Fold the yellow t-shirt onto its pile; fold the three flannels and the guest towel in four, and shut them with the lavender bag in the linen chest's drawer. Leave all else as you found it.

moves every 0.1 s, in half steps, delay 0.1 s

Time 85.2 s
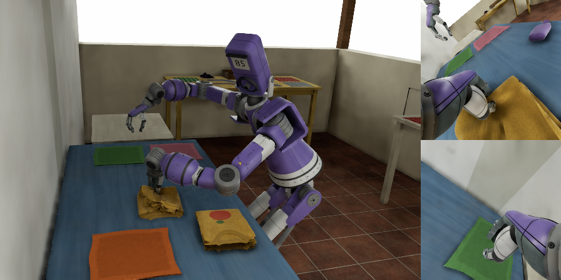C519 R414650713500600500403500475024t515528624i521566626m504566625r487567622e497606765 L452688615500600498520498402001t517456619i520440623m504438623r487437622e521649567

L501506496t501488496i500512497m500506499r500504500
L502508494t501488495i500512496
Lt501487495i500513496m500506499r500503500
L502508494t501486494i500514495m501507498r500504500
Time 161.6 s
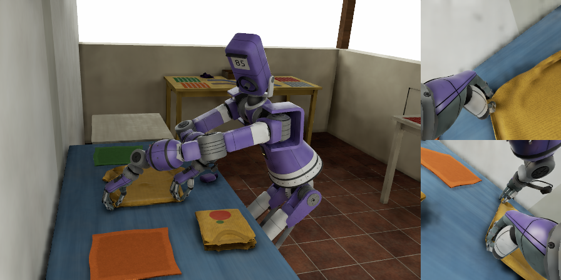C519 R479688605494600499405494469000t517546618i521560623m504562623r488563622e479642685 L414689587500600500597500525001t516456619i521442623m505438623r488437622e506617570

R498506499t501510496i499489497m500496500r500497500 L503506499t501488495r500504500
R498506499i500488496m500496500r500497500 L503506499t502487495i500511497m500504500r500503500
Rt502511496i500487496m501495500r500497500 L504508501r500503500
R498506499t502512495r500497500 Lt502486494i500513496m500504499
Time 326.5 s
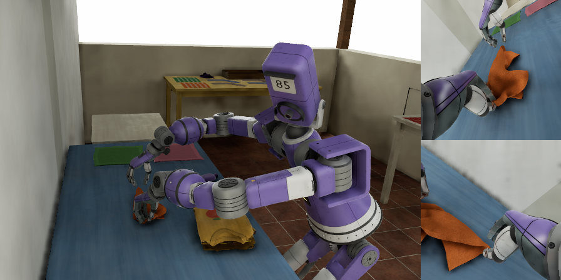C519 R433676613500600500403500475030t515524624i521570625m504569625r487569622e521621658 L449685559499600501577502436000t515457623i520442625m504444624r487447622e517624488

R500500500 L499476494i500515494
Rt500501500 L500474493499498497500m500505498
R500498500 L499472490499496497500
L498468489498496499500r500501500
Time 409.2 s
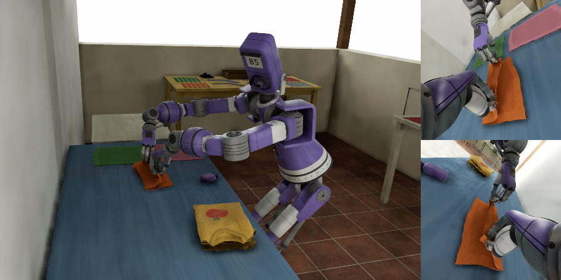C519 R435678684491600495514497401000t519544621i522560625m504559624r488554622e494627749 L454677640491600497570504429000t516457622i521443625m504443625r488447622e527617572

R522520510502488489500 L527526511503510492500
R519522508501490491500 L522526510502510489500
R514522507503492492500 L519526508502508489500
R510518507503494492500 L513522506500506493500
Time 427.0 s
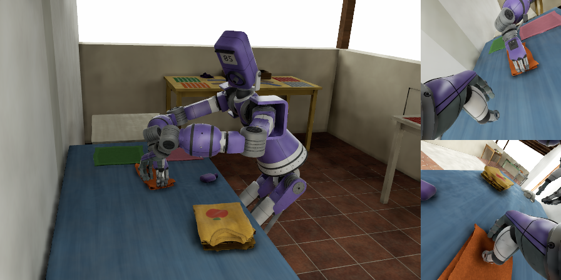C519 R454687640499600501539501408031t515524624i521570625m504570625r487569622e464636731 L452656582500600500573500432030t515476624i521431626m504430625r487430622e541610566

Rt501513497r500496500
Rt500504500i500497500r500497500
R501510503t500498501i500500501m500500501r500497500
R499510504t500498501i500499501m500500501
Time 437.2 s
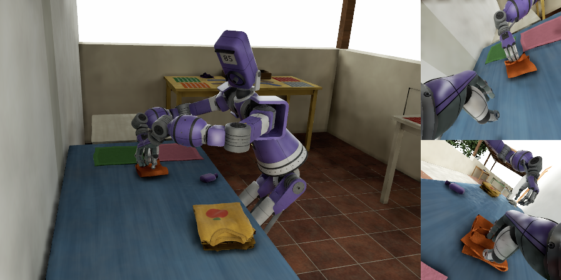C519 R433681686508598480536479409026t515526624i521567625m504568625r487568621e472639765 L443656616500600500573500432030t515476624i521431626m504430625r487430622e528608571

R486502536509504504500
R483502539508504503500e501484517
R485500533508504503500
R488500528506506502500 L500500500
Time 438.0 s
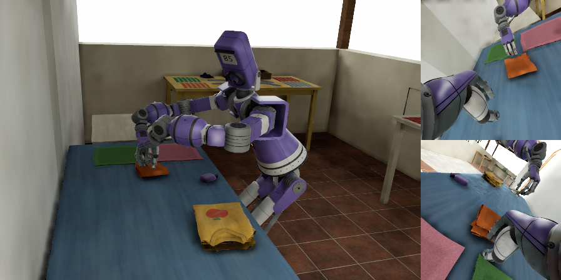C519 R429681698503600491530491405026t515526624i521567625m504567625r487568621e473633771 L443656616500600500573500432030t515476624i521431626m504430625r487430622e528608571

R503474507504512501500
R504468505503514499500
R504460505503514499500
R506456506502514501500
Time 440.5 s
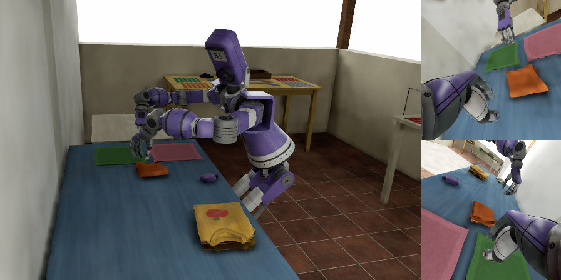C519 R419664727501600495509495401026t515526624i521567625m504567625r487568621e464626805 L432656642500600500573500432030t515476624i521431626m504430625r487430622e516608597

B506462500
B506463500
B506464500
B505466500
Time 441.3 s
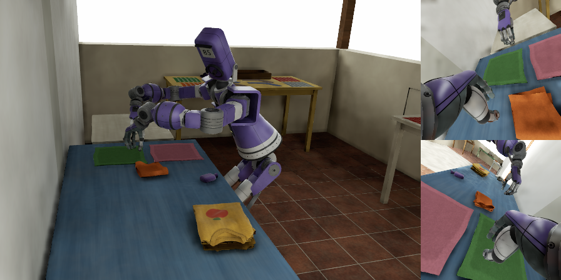C519 R408664753501600495509495401026t515526624i521567625m504567625r487568621e453626832 L420656668500600500573500432030t515476624i521431626m504430625r487430622e505608623

B503485500
B502489500
B501493500
hold
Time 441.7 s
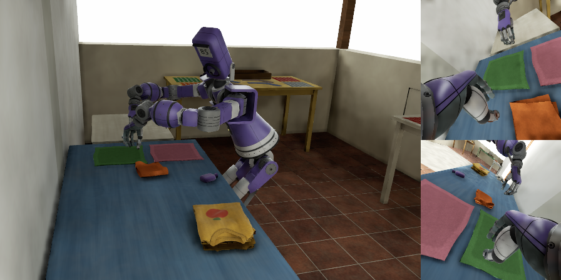C519 R406664758501600495509495401026t515526624i521567625m504567625r487568621e450626836 L418656673500600500573500432030t515476624i521431626m504430625r487430622e503608627

hold
hold
hold
hold
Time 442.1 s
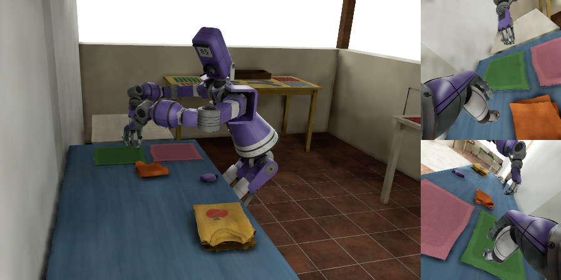C519 R406664758501600495509495401026t515526624i521567625m504567625r487568621e450626836 L418656673500600500573500432030t515476624i521431626m504430625r487430622e503608627

R496500499500504500500t500497500i500503500m500502500r500503500 L495500504500498500500i500499500
R491500496500510500500 L491500506500494500500
R484500494500516500500t500498500i500502500m500502500 L484500509500490500500
R480500494502520501500 L479502513500486500500
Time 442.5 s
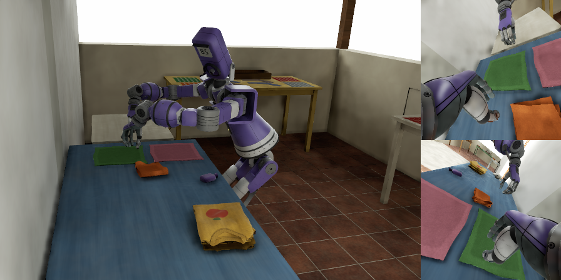C519 R404664757501600495502495400031t515524624i521570625m504569625r487570621e450626836 L416656674500600500576500434031t515476624i521430626m504430625r487430622e501608628

R474500492502524501500 L474502514502484501500
R471500490500526500500 L471504514501482503500
R469502492500526500500 L470506516499480502500
R469502492502526501500 L472506517500480500500
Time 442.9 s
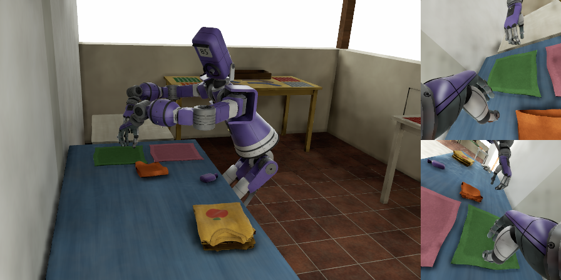C519 R398664755500600496484496401031t515524624i521570625m504570625r487571621e449626835 L411657677499600500584501445031t515476624i521430626m504430625r487430622e497607631

R469502492502528501500 L470508516500482500500
R469504492503528499500 L468510515500482500500
R468504491501528498500 L467510517499480502500
R468504491500526500500 L469510518501480503500
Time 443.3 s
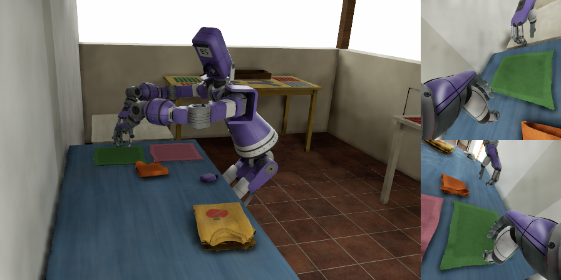C519 R392665754500600497465497407031t515524624i521570625m504570625r487571621e448626832 L404659680500600500590501457031t515476624i521430626m504430625r487430622e491607634

R468504491502526501500 L468512515501482503500
R468504491502526501500 L467514514500482500500e470496523
R468504491500528500500 L466514516500480500500
R468506491500528500500 L467512517499480502500
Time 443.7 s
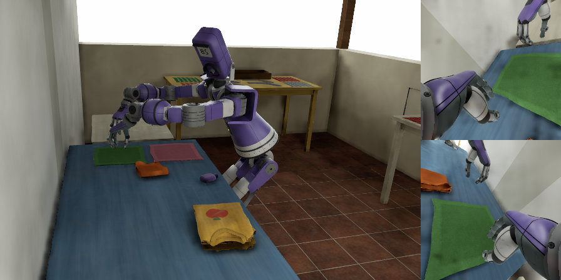C519 R385666752499600498447498415031t515524624i521570625m504570625r487571621e445626829 L397661684499600501595501470031t515476624i521430626m504430625r487430622e485607639

R466506490502526501500e489494481 L467516517499480502500
R466504490502526501500 L467516514500480500500
R465506491500528500500 L465518513500480500500
R465508491500526500500 L467516514500480500500
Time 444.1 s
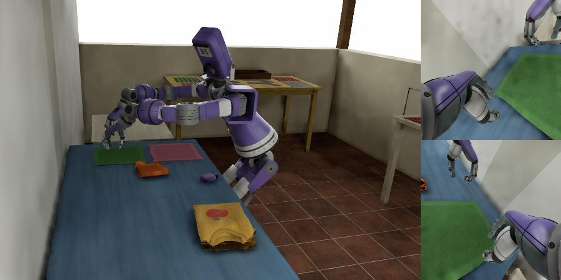C519 R377667750499600499431499428031t515524624i521570625m504570625r487571621e443626824 L390665687499600500599501485031t515476624i521430626m504430625r487430622e479608645

R466506490501526503500 L466516516499480502500
R466508490501526503500 L464516514499480502500
R463510490500528500500 L463520516500480500500
R462512489500528500500 L460520517500480500500
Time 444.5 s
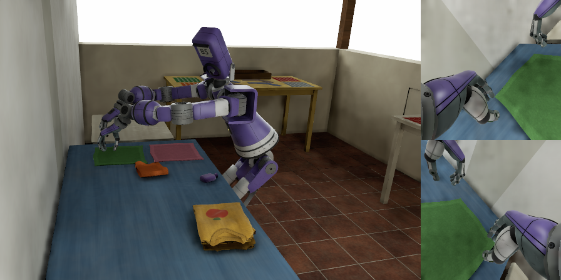C519 R370669748499600499418498443031t515524624i521570625m504570625r487571621e440626817 L382669690499600500600501500031t515476624i521430626m504430625r487430622e472610653

R457518488500528500500 L456522516499480502500
R453526488500528500500 L453526517499478502500
R457534488501528503500 L456532516500478500500
R466538490501526503500 L462534513499480502500
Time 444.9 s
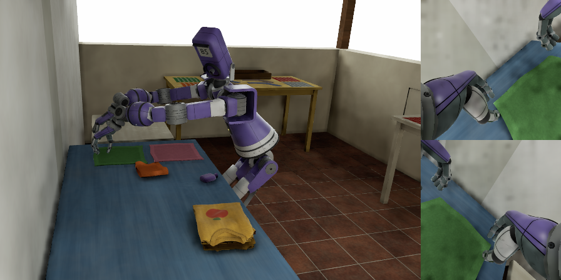C519 R360674745499600499408498461031t515524624i521570625m504570625r487571621e438628807 L373674694499600500599501515031t515476624i521430626m504430625r487430622e465614666

R480544494500522500500 L478542507499484502500
R492544497500516500500 L493544503499488502500e492518526
R498542499502510501500 L499542502500492500500e495516518
R500536500502506501500e502510494 L500532500
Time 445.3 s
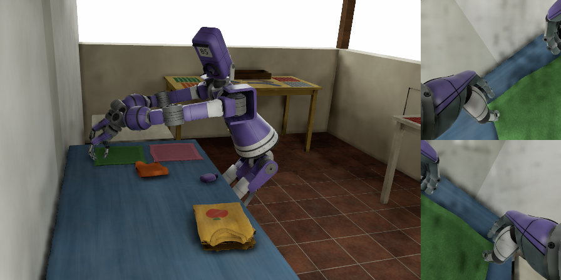C519 R358682744499600499404499472031t515524624i521570625m504570625r487571621e438630802 L370682695499600499597502524031t515476624i521430626m504430625r487430622e463618673

R500522500500504500500 L500522500500498500500
hold
R501500498
hold
hold
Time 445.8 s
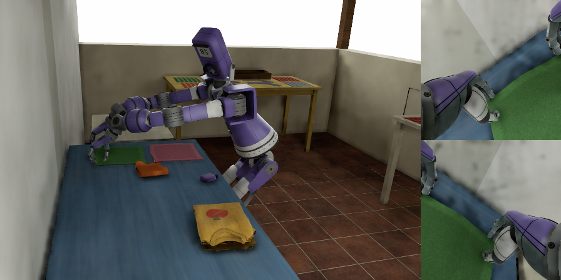C519 R358686744499600499403499474031t515524624i521570625m504570625r487571621e438632801 L370686695499600499597501526031t515476624i521430626m504430625r487430622e463620674

hold
R500502500 L500502500
R500504500 L500506500
R500508500 L500508500
R500510500 L500508500
R500510500 L500508500
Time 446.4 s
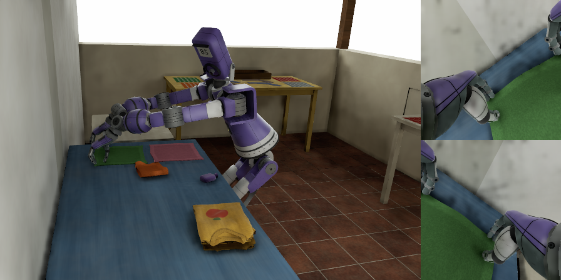C519 R358687744499600499403499474031t515524624i521570625m504570625r487571621e438632801 L370687695499600499597501526031t515476624i521430626m504430625r487430622e463621675

R500508500 L500508500
R500510500 L500510500
L500512500
R499510502 Lm501500500
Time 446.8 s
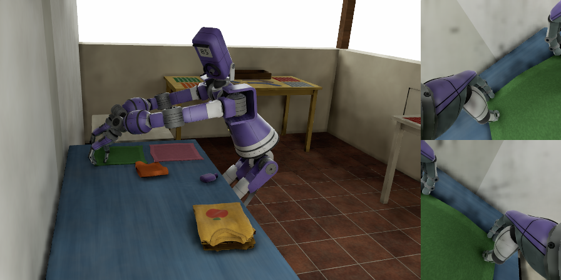C519 R358688744498600499403498474031t514524624i521570625m504570625r487571621e438633801 L370688695498600499597502526031t515476624i521430626m504430625r487430622e463621675

R499512502
Rt501500501
L500512500m500499500
Ri500500501m500501501 Li500500499
Rt501500500
hold
Rm499501501 Lt499501501
Ri500501500 Lt500496500m500501500r500504500
Lt501489498i500504500m500503500
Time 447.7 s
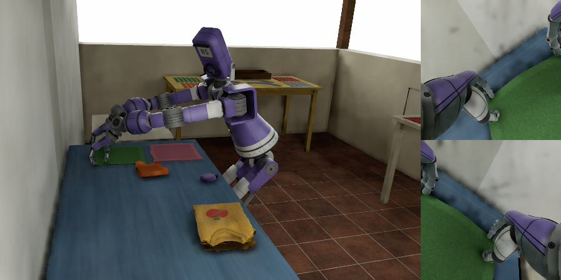C519 R358687744498600499403498474031t515524624i521569626m504569626r487571621e438633801 L370688695498600500597502526031t515476624i521430625m504430625r487430622e463622675

Rm500501500 Lt501484496i500508499m500505499r500504500
Rt502500500 Lt501489497i500505499m500503499
L498510499499500497500t500497500m500502500r500503500
Ri501501499 L498510499502500494500t500504502i500500501r500503500
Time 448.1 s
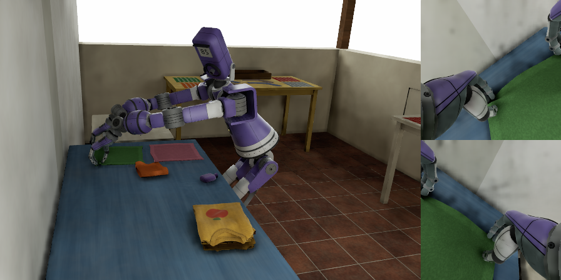C519 R358687744498600499403498474031t515524624i521569626m504569625r487571621e438633801 L370688695498600499597502526013t516463621i521435624m504434624r488435622e463622676

Rm500502500 L500510500503500492500t499505502i500499501m500500501
L500512500r500502500
R500510500i500501500 Lm500500501r500502500
Lt500503501
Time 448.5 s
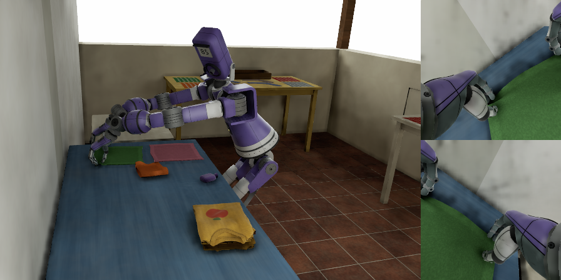C519 R358688744498600499403498474031t515524624i521570625m504570625r487571621e438633801 L370688695501600501597499526015t516466623i521436624m504435624r488438622e462622677

R500512500t501505499m500499500r500495500
Rt501511498i500496500m500498500 Lt500503501i500498501
Rt502517496i499493499m500496499 Lt500503501
Ri499493498m500496499
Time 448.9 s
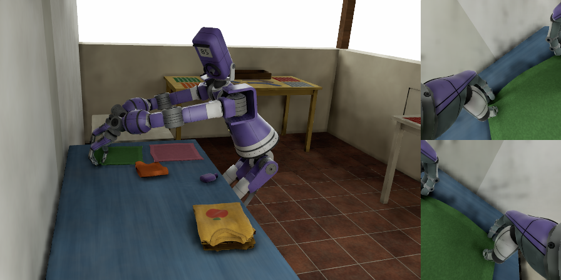C519 R358688744498600499403498474020t516533623i521567625m504568624r487566621e438633801 L369688695501600501597499526016t515467623i521437624m504436624r488439622e462622678

R499510502t500506499i500496500r500498500 Lr500501500
Rt499498501i500499500r500498500
Rt499494502i500501501m500500501r500498500 Lm500500501
R501510503t499494502m500500501r500498500 Lt500501501i500499501
R501512503t499494502i500502501m500500501r500499500 Lt500497499i500501500m500501500
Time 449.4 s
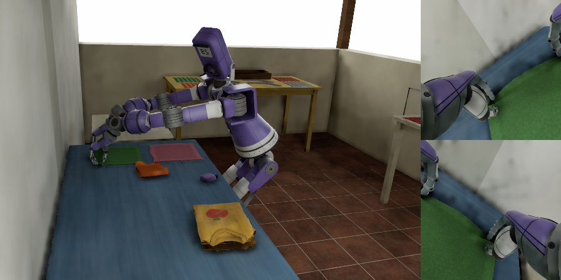C519 R358688744498600499403498474013t516537622i521564624m504566624r487564621e438633801 L369688695501600501597499526016t515468624i521437624m504436625r488440622e462622678

Rt499492502m500500501r500502500 L504512501t501490497i500505499m500503499
Rt500499501i500501501r500499500 Lt501483494i500509497m500506498r500501500
R503514502t500507499i500497500m500499500 Lm500505499
Rt501511497i500495499m500498499 Lt501492497r500501500
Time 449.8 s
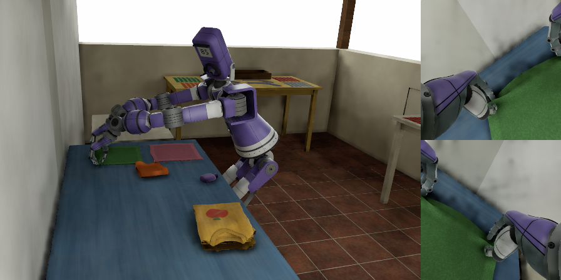C519 R358688744498600499403498474016t515534623i521564625m504566625r487563621e438633801 L370688695501600501597499526003t516459621i521441623m504440623r488441622e462622677

R502514504t501511497i500494498m500497499 L502510501t501492497r500501500
Rm500497500r500498500 L502512501t501490496i499506498m500503499
R502512504i500496499m500497500 Lt501488495i499508498m500504499r500501500
Rt501512495i500492498m500495499 L504512501t502484493i499510497m500505499
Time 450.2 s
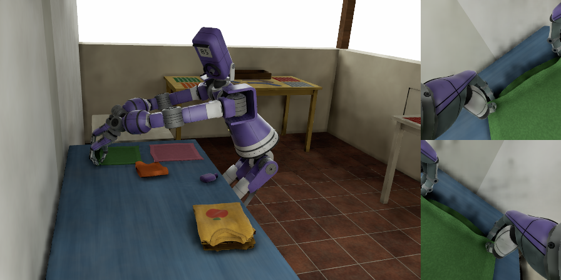C519 R358688744498600499403498474004t516543621i521561624m504563624r487561621e438633801 L370688695501600501597499526003t516459621i521441623m504441623r488442622e462622677

R503512502t501514494i500490497m500495499 Lt502483493i500511497r500501500
R503512502t502516493i500489497m500495499r500499500 L504512501t502482492m500505498r500501500
R505514503m500495499 Li500512496m500506498r500502500
Rt502516492i499488496m501494498r500498500 L504512501t502481491
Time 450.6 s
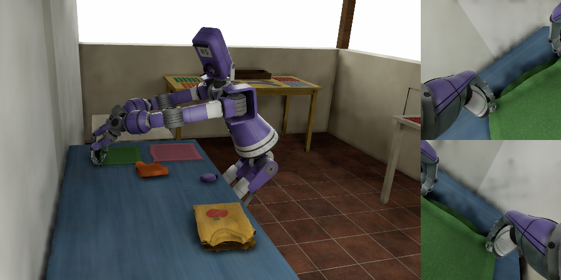C519 R358688744498600499403497474002t516544621i521560624m504561624r487560621e438633801 L370688695501600501597499526002t516458622i521441624m504441624r488443622e462622677

Rt502517492i499487496
R505514503 L504514501i499513495r500501500
Rr500499500 Lm501506498
Rm500494498 L506512502
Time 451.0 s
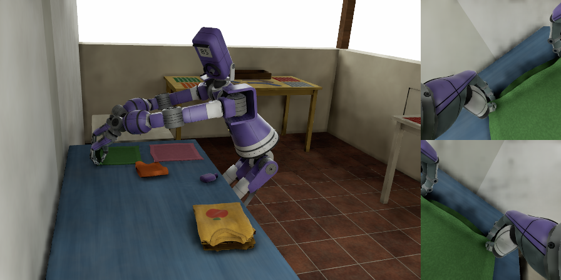C519 R358688744497600499403497474001t516544621i521560624m505561624r487558621e438633802 L370688695501600501597499526002t516458622i521441624m504442624r488444622e462622676

R505514503t502518491r500499500
Lm500506498
Ri499487495 L504514501
R505514503
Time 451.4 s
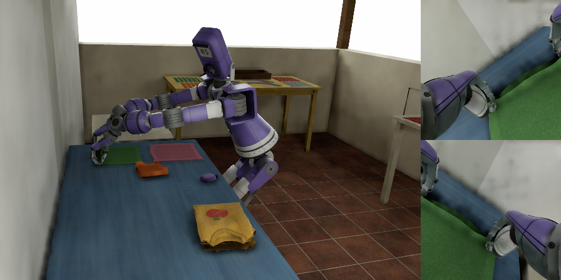C519 R359688744497600499403497474001t516544621i521560624m504561624r487557621e438633803 L371688695501600501597499526001t516458622i520441624m504442624r488445622e463622676

L506512499t502480491
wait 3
Lm500507498r500501500
hold
hold
R504504505 L504502501i500514496
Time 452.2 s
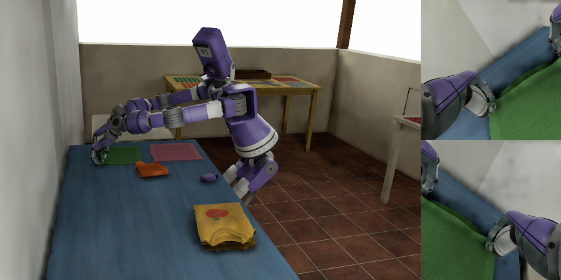C519 R359688744497600499403497474001t516544621i520560624m504561624r487557621e439634803 L371688695501600501597499525001t516458622i520441624m504443624r488445622e463622675

R505492503501500498500 L507492500499500502500
R505482503502502501500m500494498 L509480501498500503500i499514495
R508472503499502504500 L510472499498500506500t502478490i499514494m501507497r500501500
R511468502499500504500m500494498 L513468502497500508500
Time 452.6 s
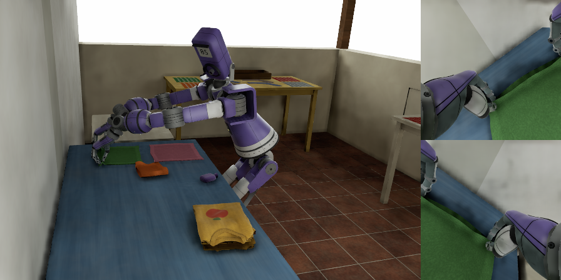C519 R360686745497600499403497475001t516544621i520560624m504560624r487557621e439633804 L372686695500600500597500525001t516459622i521442625m504443625r488446622e463620672

R514470504498500506500 L518470502496500509500t503478490
R518472505498500506500i500486495 L521470504498500511500m500508497
R522474507499500509500 L524472507498500511500
R527472506498500511500 L528472509498500511500e513478470
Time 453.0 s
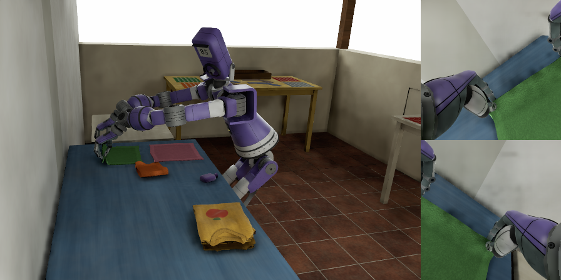C519 R363679746492600498404492475001t516544621i521560624m504560624r487557621e440632811 L376679696492600498596508525001t516458622i521442625m504443625r488446622e467615663

R532474509498500511500t502519491r500499500 L532474509496500509500i499515494r500501500
R537478510496500509500m500493498 L535478509496500509500
R538482511495500511500 L537482510498500511500
R537486510497500512500e517500540 L537488510498500511500
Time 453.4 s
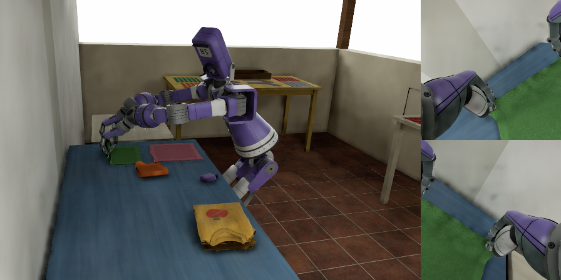C519 R370673747484599496405483475001t516544621i521560624m504560625r487556621e443632820 L382673698484599495595517525001t516458622i521442625m504443625r488447622e470612657

R537492510497500512500e516500537 L538492511497500512500
R538498511497500512500 L538498511497500512500
R539504509497500512500 L538504511497500512500
R537508510497500512500 L537510510497500512500e512510486
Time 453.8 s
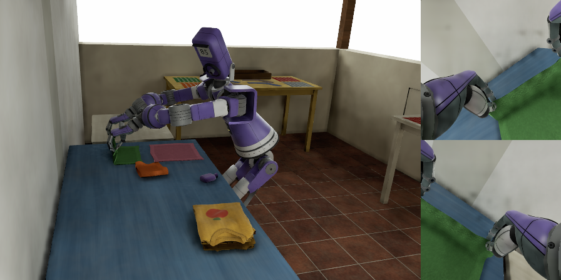C519 R378672749474596494407474476001t516544621i521560625m504560625r487556621e447633828 L390672700475596493593526525001t516458622i521442625m504443625r488447622e473613652

R537512510497500512500 L537514510496500514500e509510489
R538516511496500514500 L539514509496500514500e508514491
R538518511497500512500t502519491 L538516511497500512500e507518493
R535518509498500511500 L535518509496500509500
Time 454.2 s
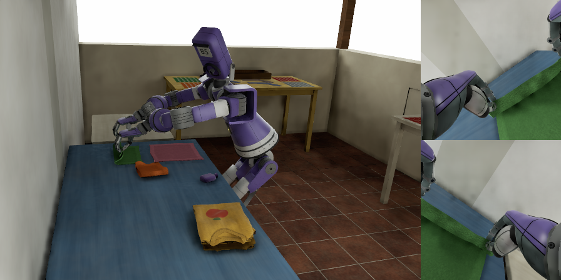C519 R385674751465593491410464477001t516544621i521560625m504560625r487556621e452637833 L398674702465593491590536524001t516458622i521442625m504443625r488447622e475616650

R533520508498500511500 L533520508496500509500
R531524508499500509500i499485495r500499500 L531524508497500508500
R528526509498500506500m501493497 L528526509498500506500
R524526507498500506500 L524526507498500506500
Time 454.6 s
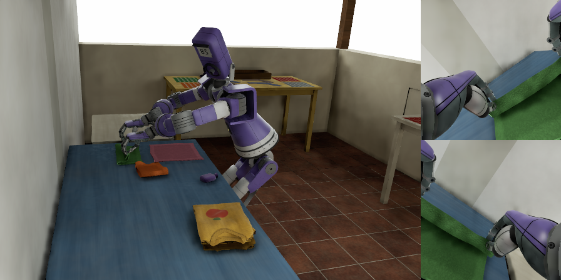C519 R391678753459591490412458477001t516544621i521560625m504560625r487556621e456639836 L404678704459591489588542523001t516458622i521442625m504443625r488447622e476620650

R520526506t502520491 L521526504
R517522504499500504500 L517522504498500503500
R511514502i500485494m500492497 L511514502e498504503
R506510502i500484494r500499500 L506510502
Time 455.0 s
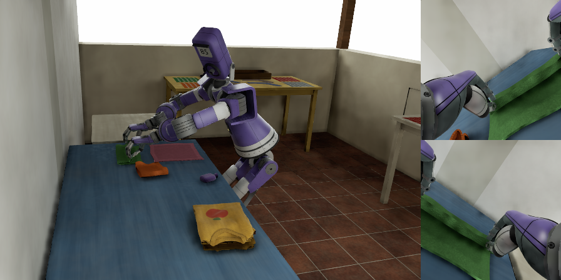C519 R396683754456589489414454478001t516544622i520560625m504560625r487555621e459642838 L408682705456589488586545522001t516458622i521442625m504443625r488447622e477624650

hold
Rt502520490
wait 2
R500498500t501512495i499489496m500496498r500503501 L500498500502500501500t501487494i500510496m500504497r500496500
R500496500t499495500i500499499m500502499r500509501 Lt500503500i500499499m500496499r500490500
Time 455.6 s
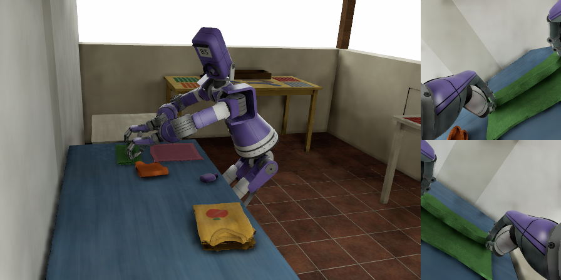C519 R396684754455589489414454478001t516544622i521560625m504560625r487555621e459643838 L409683705456589488586546522001t516458622i521442625m504443625r488447622e476624650

R500496500t499484502i500506500m500507500r500513500 L500498500t499514502i500492500m500491500
R500496500t499482502i500508500m500507500 L500496500t499517503i500491501m500491501r500490500
R500494500t499485502 L500494500t499515502i500492501m500493501r500493500
R500494500500498500500t500494501i500503500 L500494500t500506500i500497500m500497500
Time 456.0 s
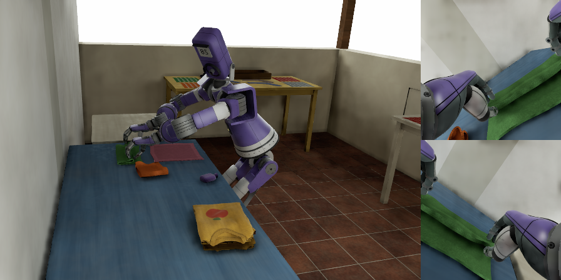C519 R396683754455589489414454478022t515529624i521566625m504566625r487567622e459643838 L409683705456589488586546523022t515471624i521434625m504434625r488436621e477624650

R500494500 Lt500501500
Rt500501500 L502496501
R503496499498500499500 L502496501501500498500t500499500m500501500
R503498499499500497500
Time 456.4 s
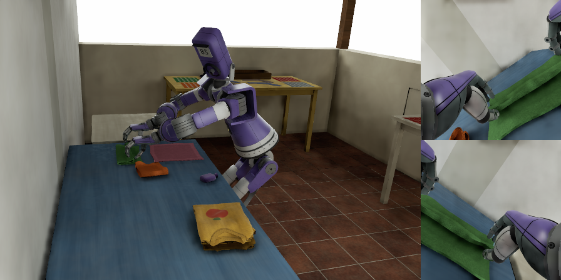C519 R397682754456589488414454477026t515526624i521567625m504567625r487568622e459642839 L409682705456589489586545523027t515474624i521432625m504432625r488432622e477624650

R502498501 L502498501
R502498501
L503500499
R503500499501500498500 L503500499501500498500
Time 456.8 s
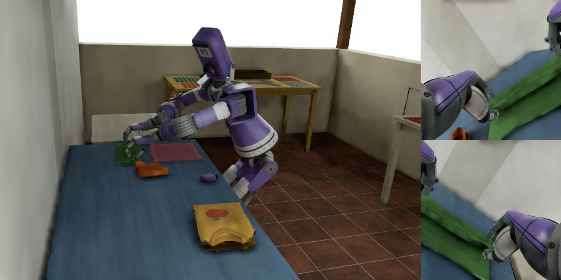C519 R397681754456589488414455477026t515526624i521567625m504567625r487568622e459642839 L409682705456589489586545523026t515474624i521432625m504433625r488432622e477623650

R504500501 L504500501
R504500501501500496500 L503500502501500498500
R508500503501500491500 L508500503503500492500
R511500505504500483500e490482501 L512500503504500483500
